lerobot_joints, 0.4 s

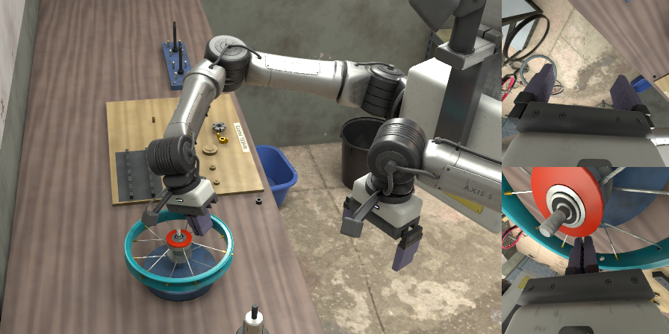R joints 103 44 -108 85 -58 80 17, 561 -241 936, -19 31 -93, 29 -89 -35, 2. L joints 122 32 -98 94 118 -97 62, 500 136 1140, 0 0 -100, 0 -100 0, 94. Torso joints 224. Base. Camera 1157 561 1830, -54 -60 -60, -77 64 5
{"right_j1.pos": 102.8, "right_j2.pos": 44.1, "right_j3.pos": -107.9, "right_j4.pos": 85.3, "right_j5.pos": -58.4, "right_j6.pos": 80.1, "right_j7.pos": 16.8, "right_grip.pos": 2, "left_j1.pos": 122.3, "left_j2.pos": 32.0, "left_j3.pos": -98.1, "left_j4.pos": 94.1, "left_j5.pos": 117.9, "left_j6.pos": -97.3, "left_j7.pos": 62.0, "left_grip.pos": 100, "t1.pos": 224.0, "forward.pos": 0.0, "left.pos": 0.0, "turn_left.pos": 0.0}

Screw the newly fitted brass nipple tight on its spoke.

{"right_j1.pos": 100.7, "right_j2.pos": 45.2, "right_j3.pos": -106.2, "right_j4.pos": 83.0, "right_j5.pos": -53.1, "right_j6.pos": 79.9, "right_j7.pos": 10.8, "right_grip.pos": 10, "left_j1.pos": 122.4, "left_j2.pos": 31.9, "left_j3.pos": -98.1, "left_j4.pos": 94.0, "left_j5.pos": 118.0, "left_j6.pos": -97.4, "left_j7.pos": 62.0, "left_grip.pos": 100, "t1.pos": 223.1, "forward.pos": -0.1, "left.pos": -0.1, "turn_left.pos": 0.0}
